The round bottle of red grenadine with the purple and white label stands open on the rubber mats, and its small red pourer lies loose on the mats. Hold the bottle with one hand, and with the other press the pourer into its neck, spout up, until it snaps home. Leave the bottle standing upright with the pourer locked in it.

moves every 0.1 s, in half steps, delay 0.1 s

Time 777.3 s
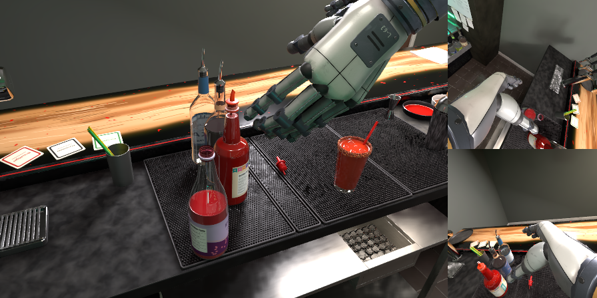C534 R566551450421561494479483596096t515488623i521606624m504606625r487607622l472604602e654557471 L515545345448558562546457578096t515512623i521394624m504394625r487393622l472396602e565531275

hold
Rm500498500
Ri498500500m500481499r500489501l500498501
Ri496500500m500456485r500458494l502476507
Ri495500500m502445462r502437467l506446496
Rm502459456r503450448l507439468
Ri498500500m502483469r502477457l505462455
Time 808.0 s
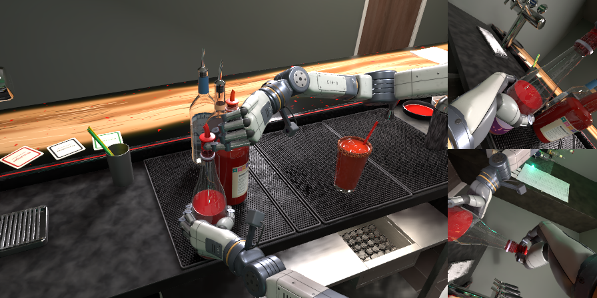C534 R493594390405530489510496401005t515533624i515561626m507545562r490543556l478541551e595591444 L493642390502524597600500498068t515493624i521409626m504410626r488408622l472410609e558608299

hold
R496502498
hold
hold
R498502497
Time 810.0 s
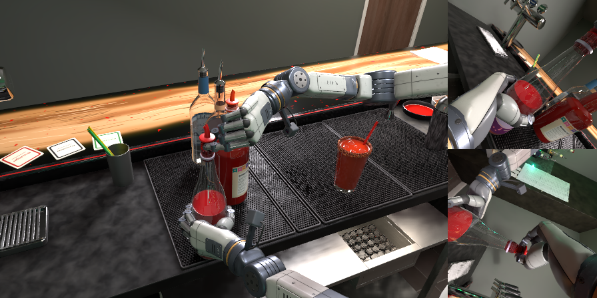C534 R493594389405530490510496401006t515532624i516560625m507545562r490543556l478541551e595591444 L493642390502524597600500498068t515493624i521409626m504410626r488408622l472410609e558607298

hold
hold
hold
Rt504516495i503485494
R499502498
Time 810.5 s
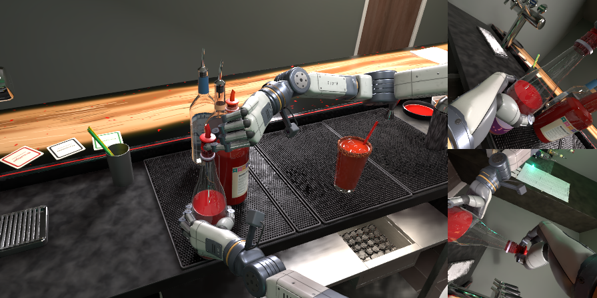C534 R493594389405529490510496401006t515532624i516560625m507545562r490543556l478541551e595591444 L493642390502524597600500498068t515493624i521409626m504410626r488408622l472410609e558607298

R500502500
hold
hold
R503504500
hold
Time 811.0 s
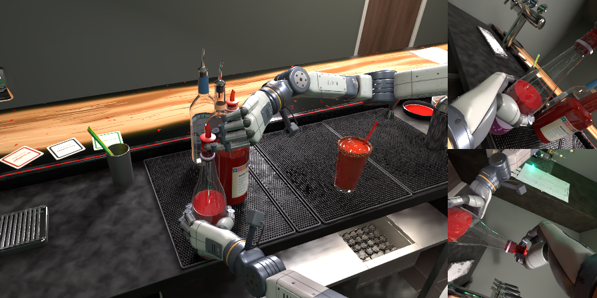C534 R493594389405529489510496401006t515532624i516560625m507545562r490543556l478541551e595591444 L493642390502524597600500498068t515493624i521409626m504410626r488408622l472410609e558608298

hold
hold
hold
hold
R503504500
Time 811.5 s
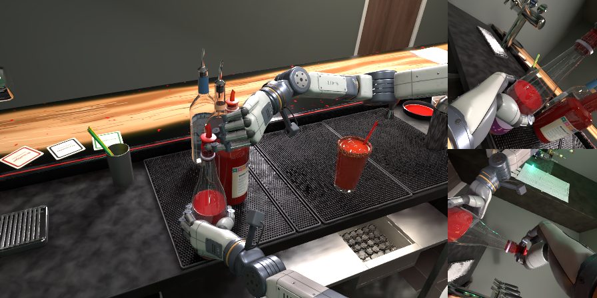C534 R493594389405529489510496401006t515532624i516560625m507545562r490543556l478541551e595591444 L493642390502524597600500498068t515493624i521409626m504410626r488408622l472410609e558608298

hold
hold
R502504499
hold
hold
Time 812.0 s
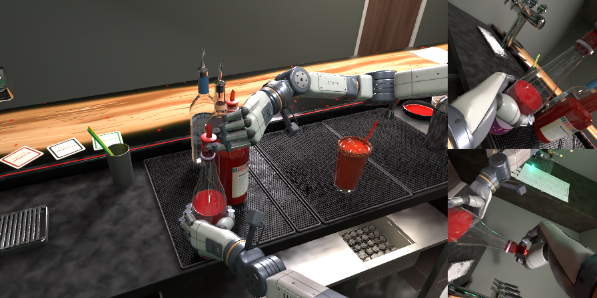C534 R493594389405529489510496401006t515532624i516560625m507545562r490543556l478541551e595591444 L493642390502524597600501498069t515493624i521409626m504410626r488408622l472410609e558608298

R500504500499500496500
R500502500499500491500
R500502500498500490500 Lt500483499i501501500r500505500
R497504500496498488500t505516495
R497504500498498490500
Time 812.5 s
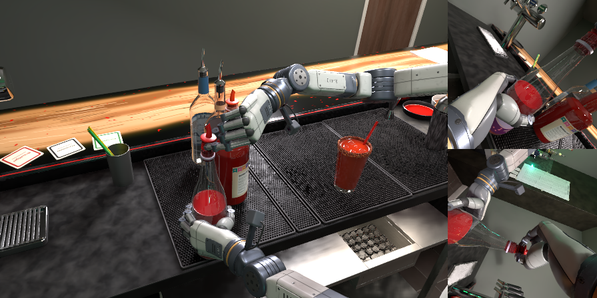C534 R493594389407535489510494401006t515532624i516560625m507545562r490543556l478541551e594590444 L493642390502524597600500498069t515493624i522409626m504410626r487408622l472410609e558608298

R497504500499500491500
hold
R500506500
hold
hold
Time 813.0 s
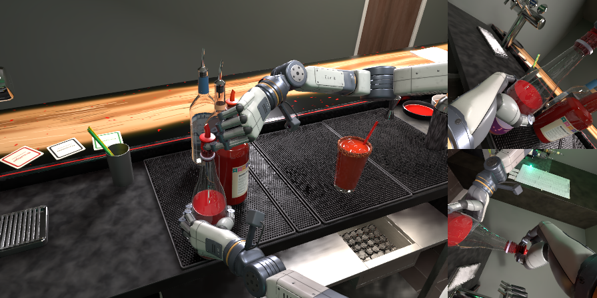C534 R493594389408538489509493401006t515532624i516560625m507545562r490543556l478541551e593589444 L493642390502524597600500498068t515493624i522409626m504410626r487408622l472410609e558608298

R502506499498500501500
R502506499499500506500
R503504500500500507500
R503504500500498507500
R503502498499498506500
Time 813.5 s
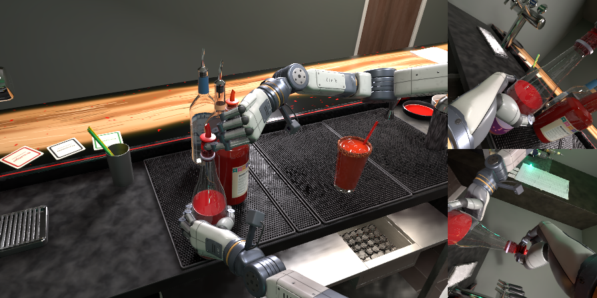C534 R493594389406533489510494401006t516532624i516560625m507545562r490543556l478541551e594591444 L493642390502524597600501498068t515493624i522409626m504410626r487408622l472410609e558608298

R503502498498500504500
hold
hold
hold
hold
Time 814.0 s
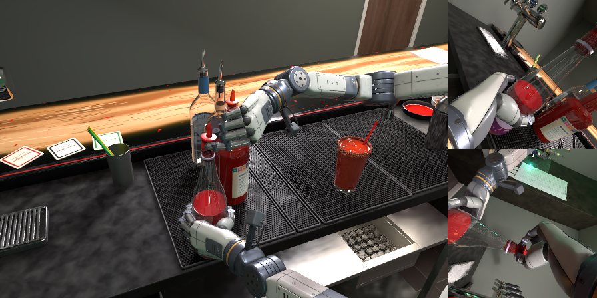C534 R493594389405530489510493401006t516532624i516560625m507545562r490543556l478541551e595592444 L493642390502524597600501498069t515493624i522409626m504410626r487408622l472410609e558608298

R500504500
R500506500
hold
R500508500
hold
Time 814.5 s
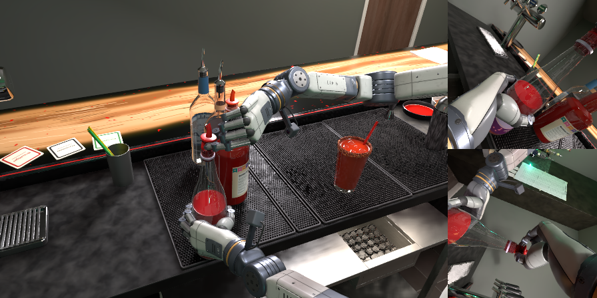C534 R493594389405530488510493401006t516532624i516560625m507545562r490543556l478541551e595592444 L493642390502524597600500498069t515493624i522409626m504410626r487408622l472410609e558608298

R500508500
hold
hold
R500506500500500500500
R500504500500500503500 Li499501500
R501502502499500506500
